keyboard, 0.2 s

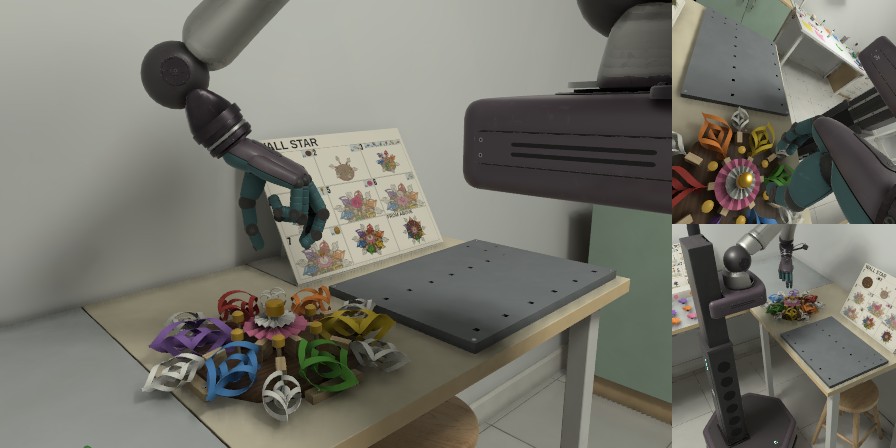R -76 183 678, 0 100 0, 99 0 15, 46, tips 15 16 124, 24 77 126, 6 77 125, -10 40 66, -22 39 60. Base. Camera 339, -1 24 97, 100 3 0

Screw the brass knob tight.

> d20 r9 s8 q10
